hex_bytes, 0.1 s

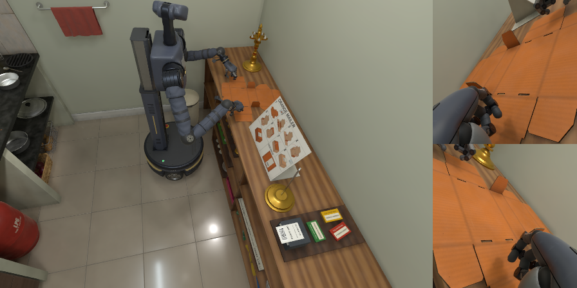R 218 1159 1155, 14 98 16, 65 -21 73, 28, tips 16 17 107, 16 76 107, 6 44 75, -10 40 66, -21 39 60. L 199 1161 1516, 16 98 -14, -73 21 65, 28, tips 16 -17 107, 16 -76 107, 6 -43 75, -10 -40 66, -21 -39 59. Base. Camera 1186, 6 80 60, 100 -7 0

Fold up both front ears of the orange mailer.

8317F984F800800800B5180080080080080080080080080080080080080080080082F80584B800800800B3C800800800800800800800800800800800800800800800800800800
